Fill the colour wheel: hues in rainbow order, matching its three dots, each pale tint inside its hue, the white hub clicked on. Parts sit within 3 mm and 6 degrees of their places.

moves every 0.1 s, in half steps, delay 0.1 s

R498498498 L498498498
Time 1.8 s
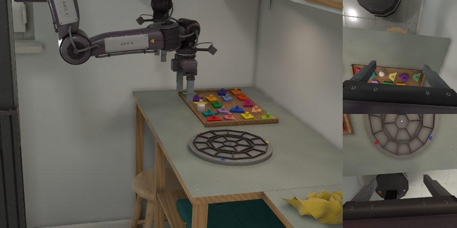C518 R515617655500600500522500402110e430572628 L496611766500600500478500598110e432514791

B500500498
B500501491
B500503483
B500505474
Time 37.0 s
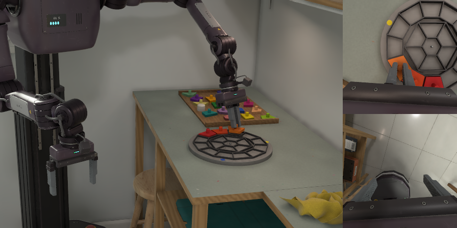C518 R436659572500600500420500441110e376613638 L565654683520594472420500440011e517543753

L498510502
L498508500
L498506500
L498502502
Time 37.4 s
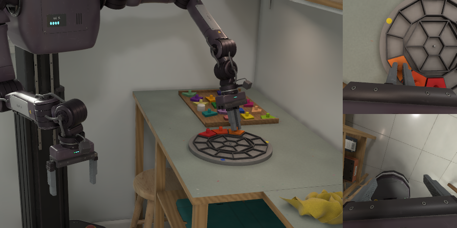C518 R436659572500600500420500441110e376613638 L565656683520594472420500440011e518544752

hold
hold
L498502502500500500517
hold
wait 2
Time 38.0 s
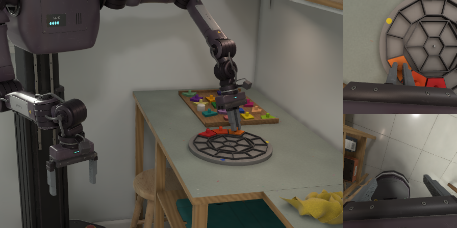C518 R436659572500600500420500441110e376613638 L565657683520594472420500440015e518544752

L498498500
hold
L497486504
L497464506502500500500
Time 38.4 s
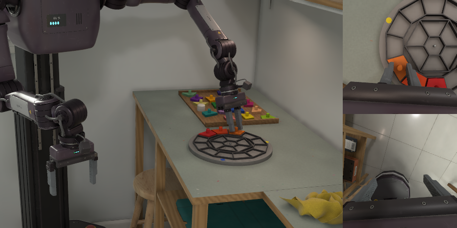C518 R436659572500600500420500441110e376613638 L565657683520594472420500440028e518545752

L496456522504500503500
L490464553506500503500
L487478583505500505500
L483490603507500505500
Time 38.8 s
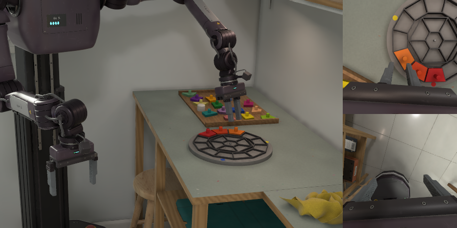C518 R436659572500600500420500441110e376613638 L564649691519595475420500440028e515540757

L483496613509500506500e466476539
L483498615509500508500
L483498615509500508500
L482500617509500506500
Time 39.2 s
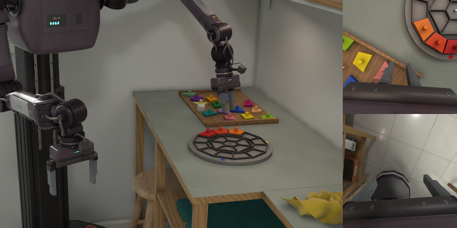C518 R436659572500600500420500441110e376614638 L561648716514597482420500440028e507534766

L485498615509500506500
L483498615509500508500e479484514
L485498615509500508500e481488513
L485498613509500506500
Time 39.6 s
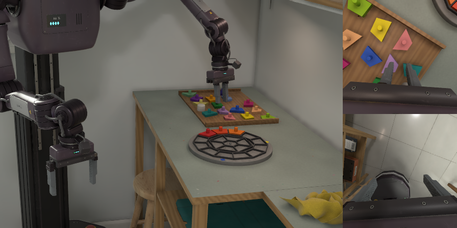C518 R436659572500600500420500441110e376614638 L558649742508599488420500440028e501528770

L483498615509500506500
L484498611509500506500
L483498601509500506500
L485498591507500505500e500502500
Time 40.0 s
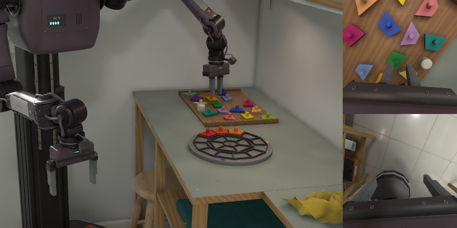C518 R436659572500600500420500441110e376613638 L555649767504600495420500440028e498525772

L490500577505500505500
L490506565506498503500
L491510549
L494514531502500500500
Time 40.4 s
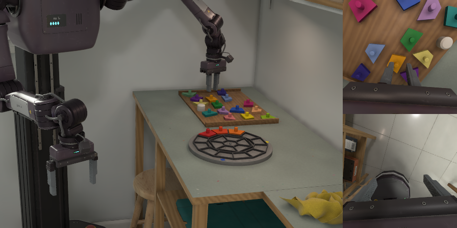C518 R436659572500600500420500441110e376614638 L553650784500600499420500440028e499525771

L495512515
L497506506502500500500
hold
hold
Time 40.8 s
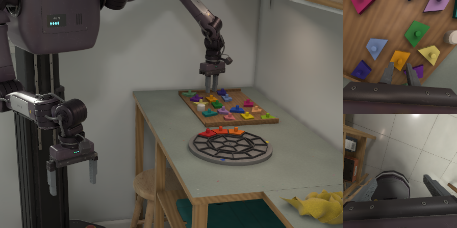C518 R436659572500600500420500441110e376614638 L552652787500600500420500440028e500527770

hold
L500512498
L503524496
L503526496
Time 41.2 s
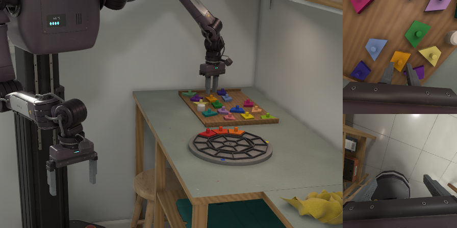C518 R436659572500600500420500441110e376614638 L553654786500600500420500440028e501528770

L498520500
L498512502
L496506499500500500472
hold
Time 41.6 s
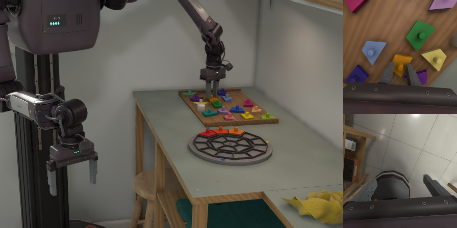C518 R436659572500600500420500441110e376614638 L553659786500600500420500440028e504531768

L498498500
hold
hold
hold
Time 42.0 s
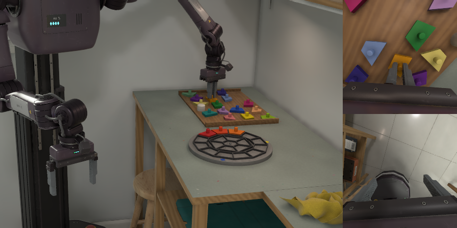C518 R436659572500600500420500441110e376614638 L553659786499600500420500440011e504531768

L498494500
L498476500
L498454498500494498500
L499448484500472500500e474480518
L503452464500448500500
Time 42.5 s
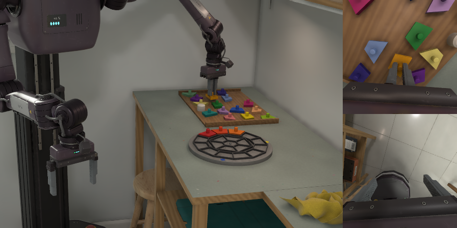C518 R436659572500600500420500441110e376614638 L553654786500600500421501438011e501528770

L511468441500434500500
L514484425500426500500
L516496413500422500500
L516498413500422500500
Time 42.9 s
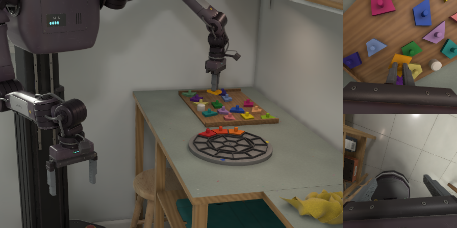C518 R436659572500600500420500441110e376613637 L556647774500600500459500409011e498527772

L516498415500422500500e516528493
L513498417500422500500e521530488
L516498415500422500500e526526482
L516498415500422500500e531526477
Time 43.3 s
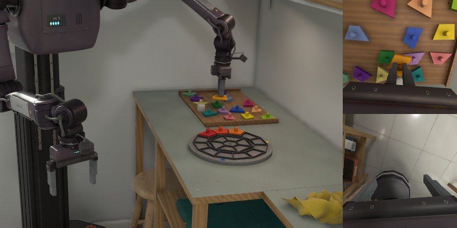C518 R436659572500600500420500441110e376614638 L560647755500600500518500402011e501533771

L516498413500422500500e534526472
L516498413500422500500
L516498415500422500500
L515498417500422500500
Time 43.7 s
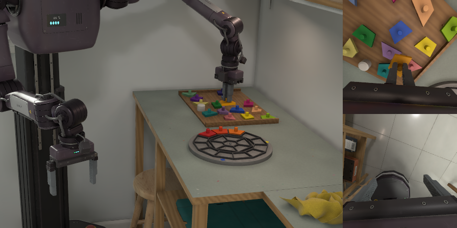C518 R436659572500600500420500441110e376613638 L564647735500600500571500429011e508538765

L515498417500422500500
L516498415500420498500
L514498413500420498500
L514498415500422500500
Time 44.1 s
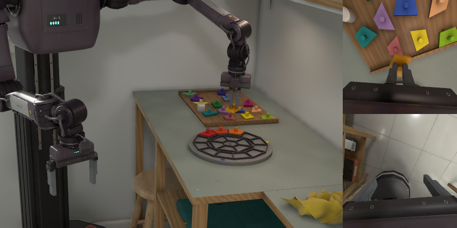C518 R436659572500600500420500441110e376613638 L568647716500600500598500482011e516541756

L516498415500422500500
L515498417500422500500
L513496417500422500500
L513496419500426500500
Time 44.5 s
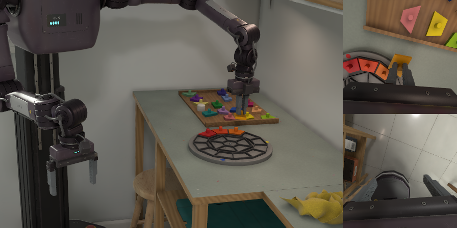C518 R436659572500600500420500441110e376613638 L572647697500600500591500542011e523545743

L512500427500432498500e523512429
L509504439500440498500
L509512451498454498500
L504522466500468500500
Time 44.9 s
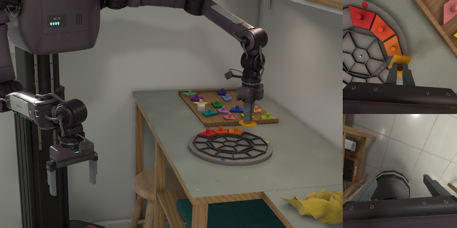C518 R436659572500600500420500441110e376614638 L575647680500600500558500582011e527548729

L501526484500484500500
L499526496
L498514502
hold
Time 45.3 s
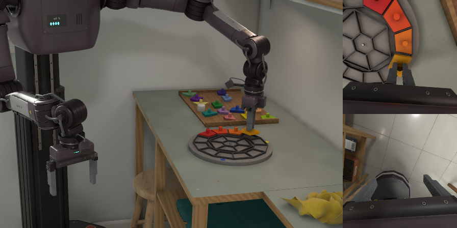C518 R436659572500600500420500441110e376614638 L576653676500600500545500589011e528551722

hold
L496498499
hold
hold
L498502502500498500500
